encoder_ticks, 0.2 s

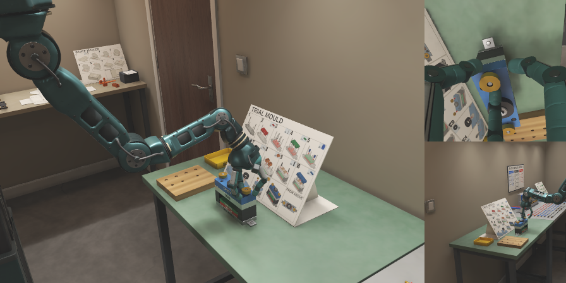R joints 4 26 80 -25 -75 -142, 570 -75 120, -1 0 -100, -74 67 1, 42, tips 0 -28 152, 24 14 152, -27 16 153. Torso joints 831. Base. Camera 16 -977 746, 41 82 -39, 88 -47 -7
2091,2341,2959,1769,1200,435,42,0,-28,152,24,14,152,-27,16,153,831,0,0,2048

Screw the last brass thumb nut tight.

2092,2354,2942,1767,1207,439,40,0,-27,152,24,14,152,-24,14,152,831,0,0,2048
